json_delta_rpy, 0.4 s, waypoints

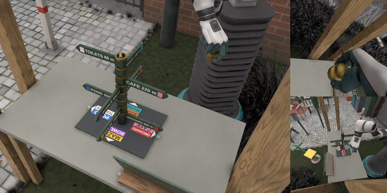R 617 -420 542, 0 0 -100, 91 42 0, 35, tips 15 21 124, 24 71 125, 6 70 125, -10 43 56, -22 42 51. Base. Camera 1384 -820 1187, -67 13 -73, 15 99 4

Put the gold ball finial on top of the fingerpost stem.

{"arm": {"position": {"x": 4.5, "y": -3.3, "z": -1.5}, "rotation": {"roll": 0.3, "pitch": 0.2, "yaw": 0.0}, "grip": 0.21, "thumb": {"thumb_x": 2.3, "thumb_y": 21.1, "thumb_z": -5.1}, "index": {"index_x": -1.7, "index_y": -11.3, "index_z": -2.8}, "middle": {"middle_x": 0.4, "middle_y": -9.7, "middle_z": -3.0}, "ring": {"ring_x": -0.3, "ring_y": -0.5, "ring_z": 0.5}, "little": {"little_x": 0.4, "little_y": 0.0, "little_z": 0.0}}, "base": {"forward": 54.6, "left": -55.3, "turn_left": -12.0}}
